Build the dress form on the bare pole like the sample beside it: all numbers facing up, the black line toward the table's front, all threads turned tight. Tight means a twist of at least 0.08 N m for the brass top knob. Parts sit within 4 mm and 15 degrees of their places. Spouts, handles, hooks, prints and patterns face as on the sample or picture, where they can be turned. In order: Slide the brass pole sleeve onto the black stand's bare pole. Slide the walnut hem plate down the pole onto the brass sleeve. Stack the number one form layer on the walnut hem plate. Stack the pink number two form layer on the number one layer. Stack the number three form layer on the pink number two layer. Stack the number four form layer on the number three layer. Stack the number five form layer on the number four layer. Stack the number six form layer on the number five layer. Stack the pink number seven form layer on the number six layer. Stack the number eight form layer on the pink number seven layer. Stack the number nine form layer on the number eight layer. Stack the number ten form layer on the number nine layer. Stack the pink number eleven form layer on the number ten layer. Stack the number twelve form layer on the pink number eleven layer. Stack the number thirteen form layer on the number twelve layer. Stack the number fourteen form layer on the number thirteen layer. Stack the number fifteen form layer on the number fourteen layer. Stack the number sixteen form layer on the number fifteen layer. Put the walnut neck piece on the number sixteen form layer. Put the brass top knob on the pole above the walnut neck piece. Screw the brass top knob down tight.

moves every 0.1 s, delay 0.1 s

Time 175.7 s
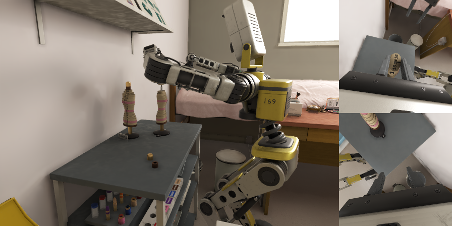C512 R522537600476594476430500572060e604507613 L489520542520571568596500472029e490500436

L500515500
L500516500
L500514500
L500509500
hold
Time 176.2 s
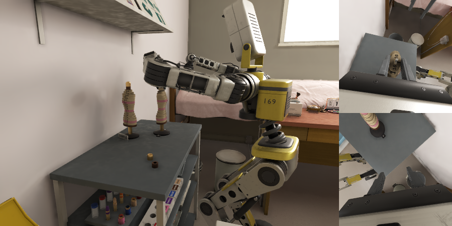C512 R521537600476594476430500572060e604507613 L488528542520571568596500472029e490503435

hold
L500500500500499500525
hold
hold
hold
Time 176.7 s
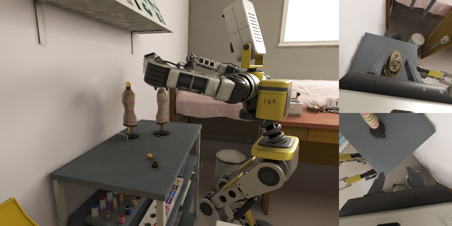C512 R522537600476594476430500572060e604507613 L489529542519571568596500473054e490503434

L500499498
L497496486500501500500
L494493472500503500500
L492496459500506500500
L494504451500510499500
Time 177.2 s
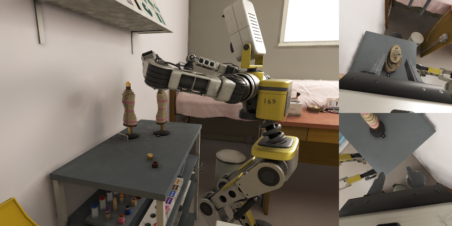C512 R521537600476594476430500572060e604507613 L487527534521570568595500470054e491504430

L496513449500512499500e513513466
L498521451500512500497
L500525453499512500497
L501527454499513500500
L501528454500513500500
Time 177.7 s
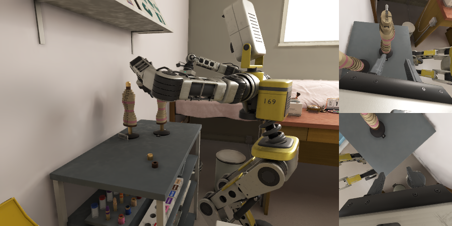C512 R522537600476594476430500572060e604507613 L486536507535571562587500451051e498512412

L501528454500512500500
L501528454499512500500
L501528454499512500497
L500528454500512500500
L500528453500513500500
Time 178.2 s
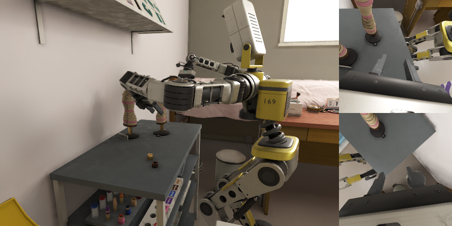C512 R522537600476594476430500572060e604507613 L486551482548570552574500432048e507518401

L500528453499513500500
L500528454499512500500
L501528454500512500500
L501528454500513501500
L500527455500512501500
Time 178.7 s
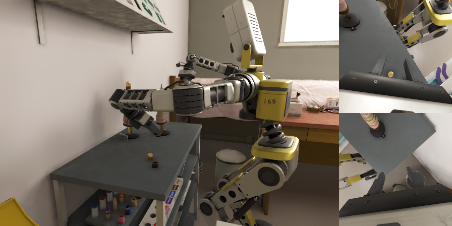C512 R522537600476594476430500572060e604507613 L487567457559570540556500417048e513520395

L500526457499511500500
L500522464499510500500
L500516473500508500500
L500509485
hold
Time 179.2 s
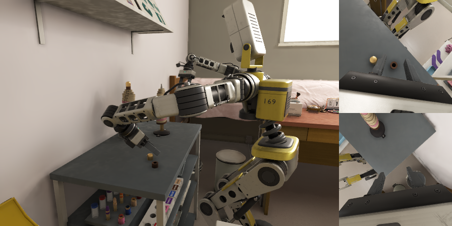C512 R521537600476594476430500572060e604507613 L487578438565570529541500409048e515520393

hold
hold
hold
L501509501
L502519502
L501524501500501500500
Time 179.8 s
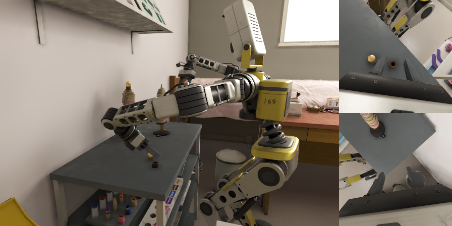C512 R522537600476594476430500572060e604507613 L487581438565570529541500409048e515520394

L500523501
L501518500
L501512500
L500506500
hold
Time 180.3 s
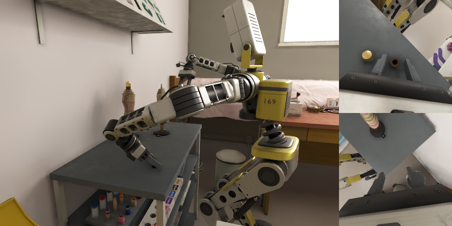C512 R522537600476594476430500572060e604507613 L488590438565570528540500408048e512522396

hold
L500500500500500500473
hold
hold
hold
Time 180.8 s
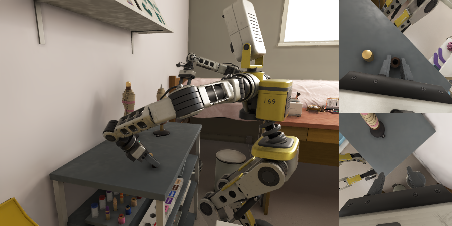C512 R522537600476594476430500572060e604507613 L488591438565571529540500408024e512522396

L500498500
L500487501500499500500
L500474502500497500500
L500462506500492500500
L500453510500487500500e518497486
Re500500500 L500449513500484500500e519501487
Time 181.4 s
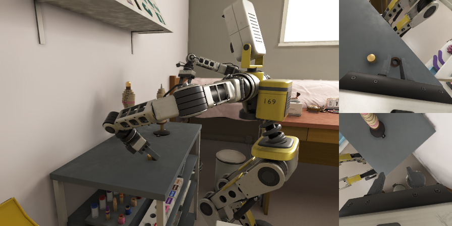C512 R521537600476594476430500572060e604507613 L488581439563571532545500411024e516520393

L500449516500483500500
L500450520500483499500
L500453522500483499500
L500454526500483500500
L500455529500483500500
